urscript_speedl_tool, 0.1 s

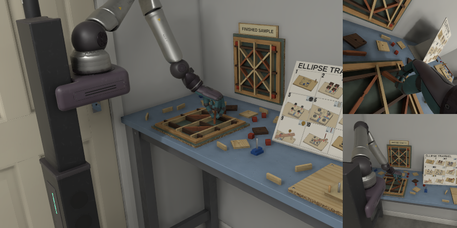R 128 578 1501, 6 100 -3, 99 -6 -13, 2, tips 15 39 124, 23 55 125, 6 55 125, -10 43 56, -22 42 51. Base. Camera 1508, -3 35 94, 100 8 0

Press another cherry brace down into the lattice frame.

speedl(in_tool([-0.002, -0.001, 0.013, -0.02, -0.16, 0.03]), a=5)
rq_move(255)
set_thumb([0.000, 0.000, 0.000])
set_index([0.000, 0.000, 0.000])
set_middle([0.000, 0.000, 0.000])
set_ring([0.000, 0.000, 0.000])
set_little([0.000, 0.000, 0.000])
set_base([0.000, 0.000, 0.00])
